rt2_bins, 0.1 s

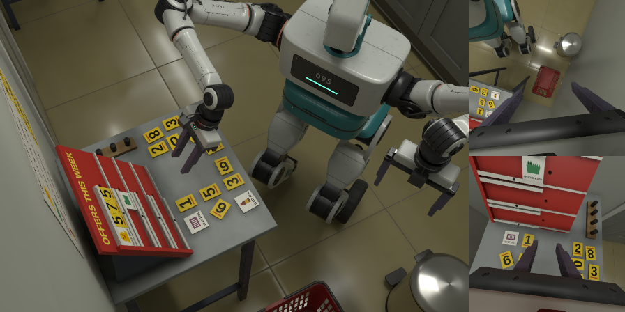R 525 -219 124, 40 -22 -89, -46 -89 1, 48. L 376 339 311, 0 0 -100, 0 100 0, 128. Camera 1073 293 1464, -42 -26 -87, -56 83 2

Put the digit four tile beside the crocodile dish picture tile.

0 111 129 120 135 141 129 160 128 128 128 128 128 128 0
